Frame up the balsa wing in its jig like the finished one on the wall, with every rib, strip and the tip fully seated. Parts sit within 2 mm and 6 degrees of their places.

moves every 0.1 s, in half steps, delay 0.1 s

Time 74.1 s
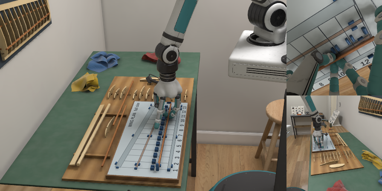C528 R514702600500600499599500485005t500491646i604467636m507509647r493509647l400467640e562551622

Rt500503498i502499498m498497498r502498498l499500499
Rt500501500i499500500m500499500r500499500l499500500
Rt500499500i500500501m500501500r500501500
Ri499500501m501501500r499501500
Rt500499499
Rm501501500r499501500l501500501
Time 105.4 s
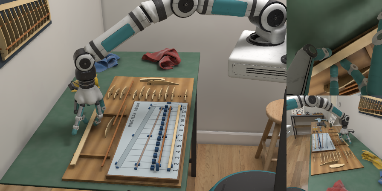C528 R440704598500600500599500490024t500480646i612463630m512516647r488517646l387463629e530599622

R510498500t500501500m499499500r500499500
R510498500500502500500t500503498i499501501m498497498r502497498l501501501
R510498500500504500500t500504498i497501503m498497498l504502504
Rt500505498i496501504m498496498l506502505
R504496500500502502500i496501503l506502505
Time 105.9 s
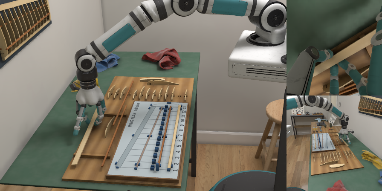C528 R441705598500600500599500488018t500483646i609465633m510514646r490514646l389464631e530597622

Ri496501503l505502504
Ri497501502l506502504
R504498502i495502503r501497499l506502504
Ri495502503l506502504
Ri495502503l505501503
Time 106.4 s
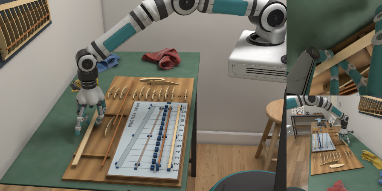C528 R441705598500600500599500487018t500483646i604466637m510514646r490514646l397467637e530596622

Ri496501503
hold
hold
R502492502
R502486502
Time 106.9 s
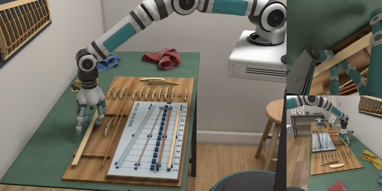C528 R441705598500600500599500487018t500483646i598468641m510514646r490514646l402468640e530596622

R502482502
R504484500
R504488500
hold
Rr500497500
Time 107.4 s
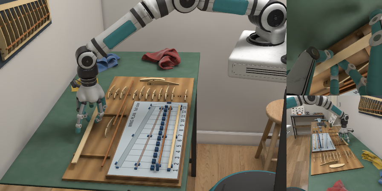C528 R442702598500600500599500487018t500483646i598468641m510514646r490514646l402468640e531594622

hold
R502496502
R502486502
R504472502
R510454500
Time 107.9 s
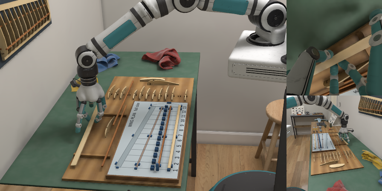C528 R441700598500600500599500487018t500483646i598468641m509514646r490514647l402468640e531593622

R524444497500502500500
R556454493500506500500
R588474490500510500500
R606488487500510500500
R612494487500510502500
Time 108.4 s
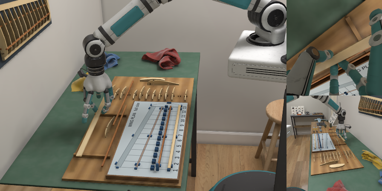C528 R455691596499600500598501482018t500483646i598468641m509514646r490514647l402468640e541573622

R612498487498512502500
R610500487498512500500m500497499r501497498
R608506487500510500500
R602516487500510500500
R572530493
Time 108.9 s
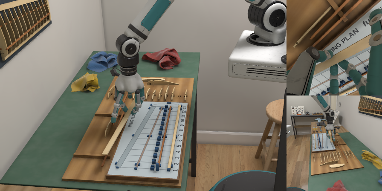C528 R484692592497600499596503473018t500483646i598468641m510514646r490514646l402468640e555558620

R536540496500504498500
R512528499
R504510502
R502498502
hold
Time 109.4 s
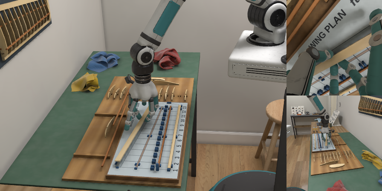C528 R491698591498600499595502470018t500483646i598468641m510514646r490514646l402468640e554559619

hold
R502506498500498500500
R502514496500498498500
R500514496502498498500
R500508498
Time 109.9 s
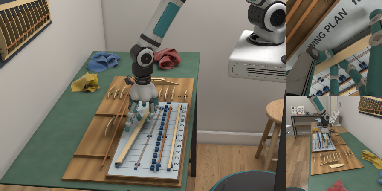C528 R491700591499600500596501471018t500483646i598468641m510514646r490514646l402468640e553561618

R500502500
R502500500
hold
R502498498
hold
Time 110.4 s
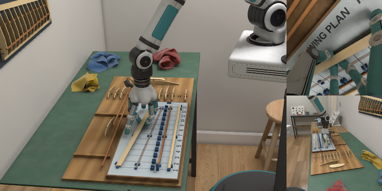C528 R490701590499600500596501471018t500483646i598468641m510514646r490514646l402468640e552562617

hold
hold
Rt500502499m500498500r501499500
Rt500501500m500499500r500499500
Rt500499500m500501500r499500500
Rr499500500
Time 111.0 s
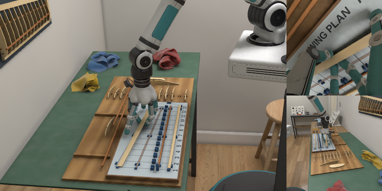C528 R490701590499600500596501471019t500482647i598468641m510514647r490514647l402468640e552562617

Rt500499499m501501499r499501499
Rt500499500m502501500
Rt500496500m503503500r498503500
hold
Ri506498496l494498496
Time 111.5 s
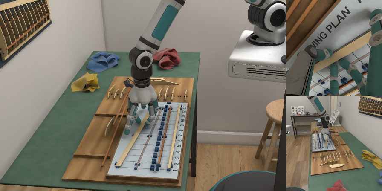C528 R490701590499600500596501471025t500479647i598468641m512517646r488516646l402468640e552562617

R502498500i510497492l490497493
Ri512496491r499501500l490497493
Ri510497492l491498493
Rm500501500l494498495
Ri503499497l495499496
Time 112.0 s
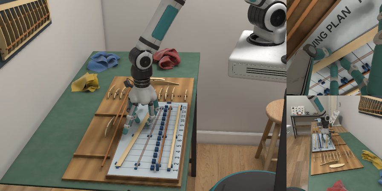C528 R490701590499600500596501471028t500478647i611464631m513518647r487518646l390464632e552562617

hold
R500498502
R494496504i501500499
R492496504500500498500
R494496504
hold
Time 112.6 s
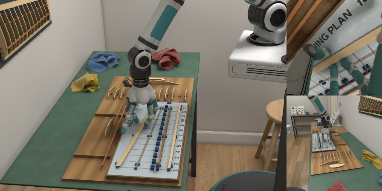C528 R489701590500600500596500471029t500478647i612464629m513518647r487518646l387464629e551562617

R504496500
R506494500
hold
hold
hold
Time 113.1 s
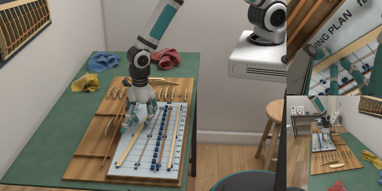C528 R489701590500600500596500471029t500478647i612464629m513518647r487518646l387464629e552562618

R504478502t500503500m498497500r502498500
R512460507t500505500m497496500r503496500
R537462528t500505500m497496500
R560480547t500505500m497495500r503496500
R558506547t500502499m499498499r501499499
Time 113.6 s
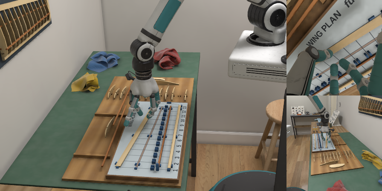C528 R494695594500600500596500471020t500482647i612464629m510515647r489515647l387464629e556557620

R544526534t500504498i497501503m498496498r503497498l503501503
R523534517t500501500i501500500m499499500r501498500l500499500
R508528506t500502499i499500501m499498499r501498499l501500500
R500516502t500503499i495501504m498498499r501498499l503501502
R496502504t500500501i501500499m500500501r500500501l499500499
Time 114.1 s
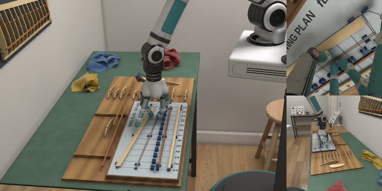C528 R501701600500600500596500471013t500486646i612464630m508512646r491512646l389464631e557555622

R496498504t500500501i501500499m499500500r500500501l497499497
R498498502t500501499i498501502m499499499r501499499l498499498
R504494500t500499500i502499498m501501500r500500501l496499496
R508492500r500501501
R508494500l496499496
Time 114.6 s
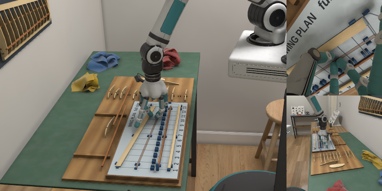C528 R501701600500600500596500471012t500486646i611464630m508511646r491512647l392465633e557555622

Rt500499501
hold
Rl494498494
R502496502
R502484502
R504476500l496499496
R504488500l496499496
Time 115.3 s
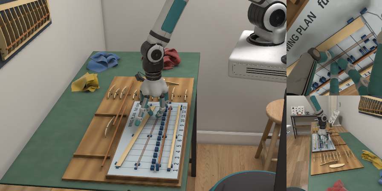C528 R501698600500600500596500471014t500485647i613463629m509512646r491512647l390464632e559554623

R504508500
R502516500
R502516502l496498496
R500508502
R496502504l497499497
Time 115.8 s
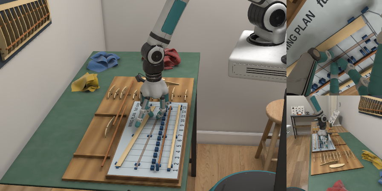C528 R501701600500600500596500471014t500485647i613463629m509512646r491512647l387463629e557556622

R494498504l500500499
hold
R504494500l499500499
R510492498l496499496
Rl496499496
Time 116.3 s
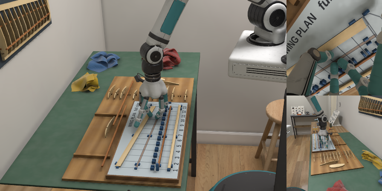C528 R501701600500600500596500471014t500485647i613463629m509512646r491512647l389464631e557555622

hold
Rl497499497
hold
R504496502
R504484502
R502476502l498499498
R502488500
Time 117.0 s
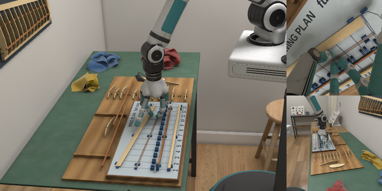C528 R501699600500600500596500471014t500485647i613463629m509512646r491512647l388464630e559554623

R504508500
R502518500l500500499
R502516502
R500508502
R496500504l497499497
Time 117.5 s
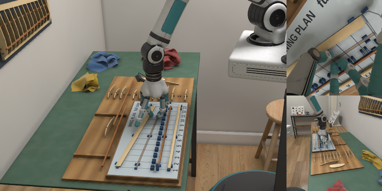C528 R501701600500600500596500471014t500485647i613463629m509512646r491512647l390464632e557556622

R496498504l496499496
R498498502l496499496
R504496500l496499496
R508492498
R508494500
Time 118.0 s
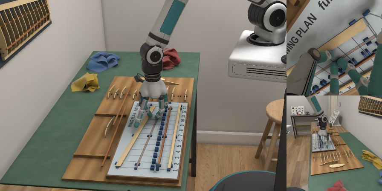C528 R501701600500600500596500471014t500485647i613463629m509512646r491512647l390464632e557555622

hold
hold
hold
R502484500
R504474500
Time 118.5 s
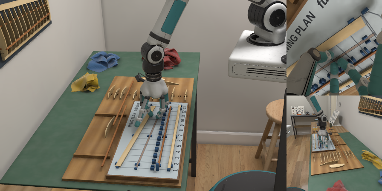C528 R501701600500600500596500471014t500485647i613463629m509512646r491512647l389464631e557555622

R504486500
R504508502
R502518502
R502516502
R498508502
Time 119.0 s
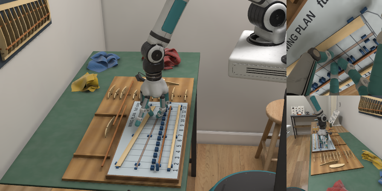C528 R501701600500600500596500471014t500485647i613463629m509512646r491512647l389464631e557555622

R496500502
R496498502
R498498502
R504496502
R510492500
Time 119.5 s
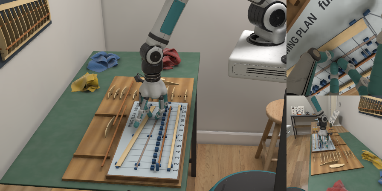C528 R500701600500600500596500471014t500485647i613463629m509512646r491512647l389464631e556556622

hold
hold
hold
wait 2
R502482502498500496500
R502472502498500492500
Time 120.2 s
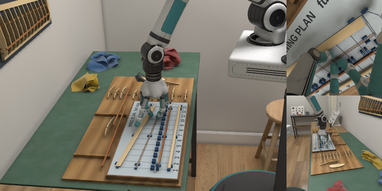C528 R501700600500600500596500471014t500485647i613463629m509512646r491512647l389464631e557555623

R500482506495502486500
R500504508493500482500
R500518508495500486500
R500520504
R500512502
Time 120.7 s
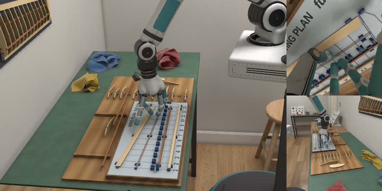C528 R501699601511599496595488471014t500485647i613463629m509512646r491512647l389464631e554557624

R496502502
R494498504
hold
R504494500
R510492498
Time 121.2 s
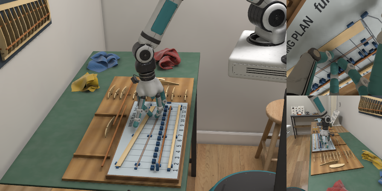C528 R500701602512599496595488471014t500486646i613463629m509512646r491512647l389464631e553558624

hold
hold
hold
hold
hold
R502480502
